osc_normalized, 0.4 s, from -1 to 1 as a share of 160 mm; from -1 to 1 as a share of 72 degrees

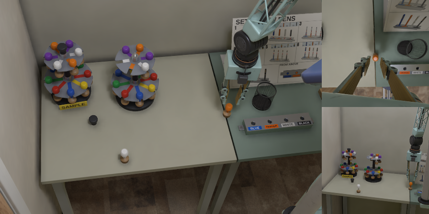R 524 268 899, 0 1 -100, -17 -99 -1, 41. Camera -424 761 2296, 55 -12 -82, -15 -99 5

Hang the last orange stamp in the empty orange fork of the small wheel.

[0.002, -0.001, -0.025, 0.000, 0.000, 0.000, 0.53]
